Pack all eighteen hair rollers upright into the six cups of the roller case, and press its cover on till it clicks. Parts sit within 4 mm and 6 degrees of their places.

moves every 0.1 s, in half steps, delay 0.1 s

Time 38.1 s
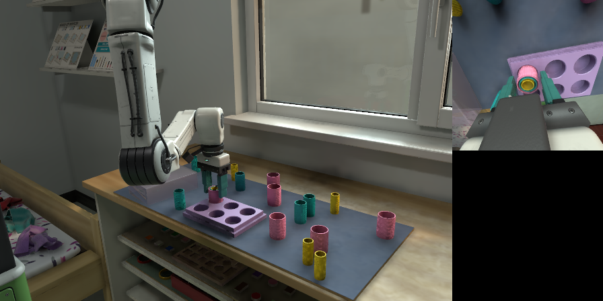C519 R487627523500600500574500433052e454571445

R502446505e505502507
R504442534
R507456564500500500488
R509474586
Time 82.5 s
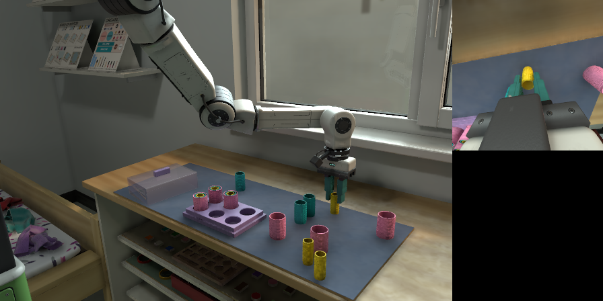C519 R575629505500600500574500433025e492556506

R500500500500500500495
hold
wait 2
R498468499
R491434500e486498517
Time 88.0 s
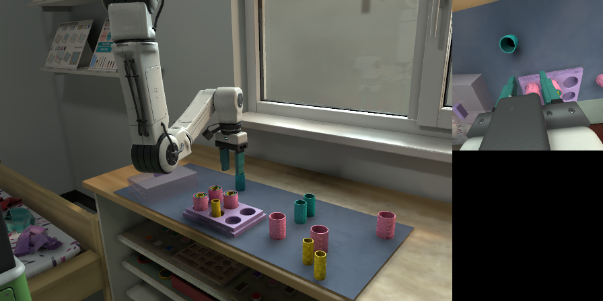C519 R502615543499600500574500433049e455574476

R528506576
R520510555
R509514528
R504514509
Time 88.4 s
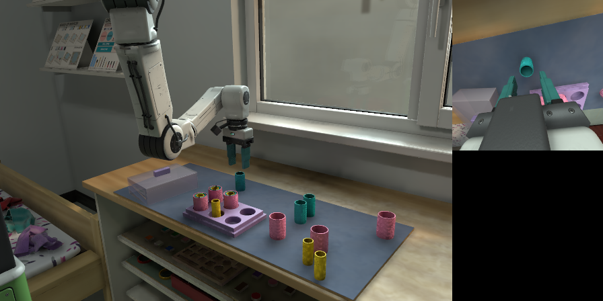C519 R507617555500600500574500433049e456572489

hold
hold
hold
R500526500
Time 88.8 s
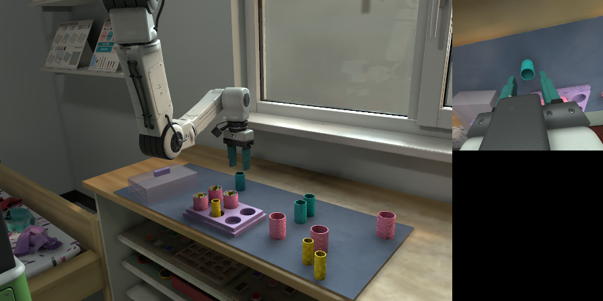C519 R507619556500600500574500433049e456571490

R500550500500500500484
R499552497
R498536499
R500518500
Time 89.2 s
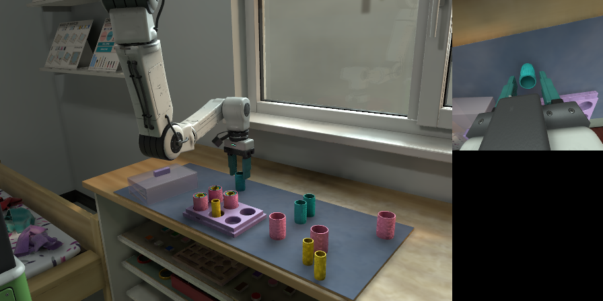C519 R507628556500600500574500433049e456572489

hold
hold
R500498500500500500495
hold
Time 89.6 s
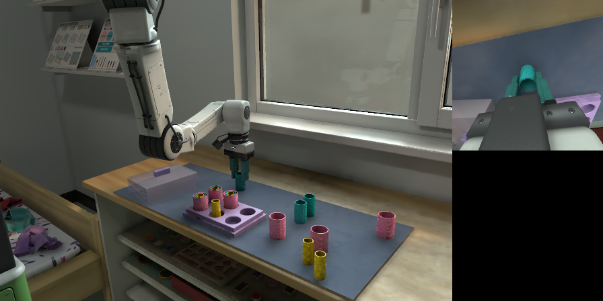C519 R507629556500600500574500433034e456572489

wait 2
R499468497
R498436492
R490418474
R482420451
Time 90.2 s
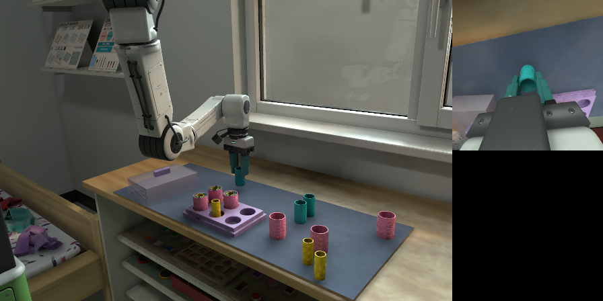C519 R507622555500600500574500433034e456572488

R475434426
R469454409
R465474400
R464486397e503498377
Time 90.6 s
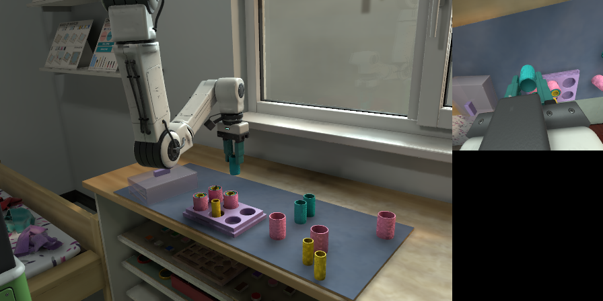C519 R502608541501600500574500433034e455574475

R462496396e505490369
R463500394
R463502394
R465502400
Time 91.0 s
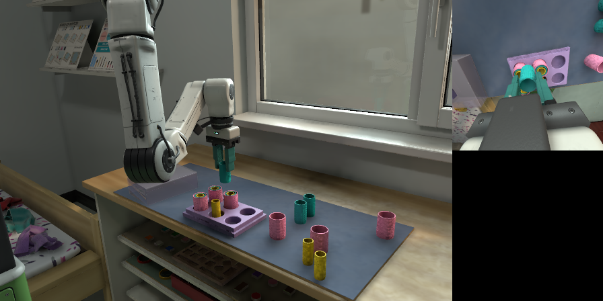C519 R494606519500600500574500433034e455572448

R471506417
R479512440
R488514468
R497512489
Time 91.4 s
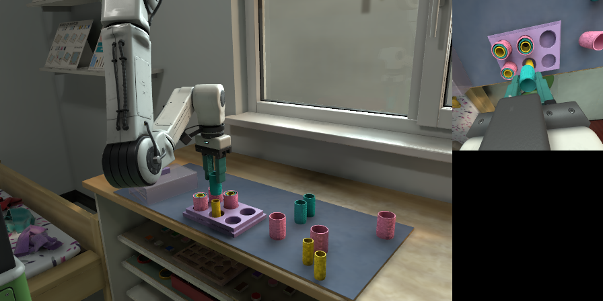C519 R488608501500600500574500433034e452564426

R500508500
hold
hold
hold
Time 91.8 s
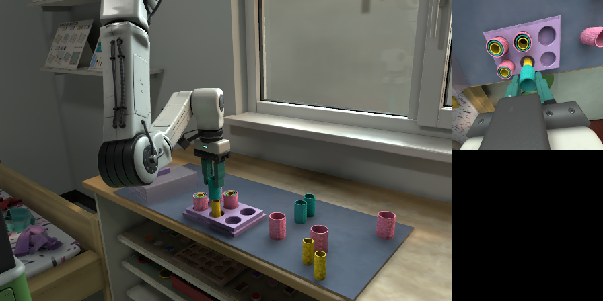C519 R487610500500600500574500433034e451563425

R500510500
R500524500
R502536501
R501546498e505494491
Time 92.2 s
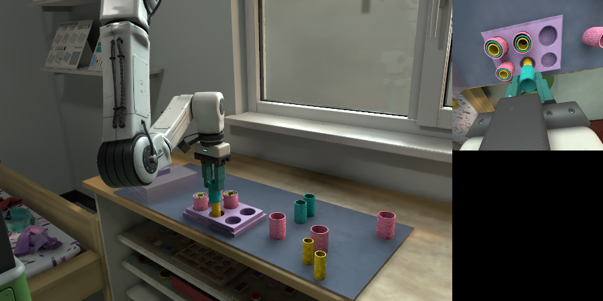C519 R487613500500600500574500433034e451563424

R500550500
R500550500
R500540500
R500528500
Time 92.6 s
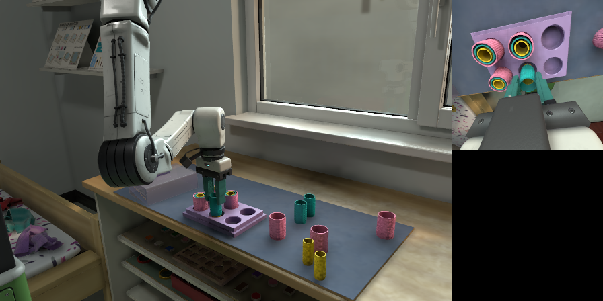C519 R488624500500600500574500433034e452563424

R500516500
R500510500500500500510
R500504500500500500509
hold
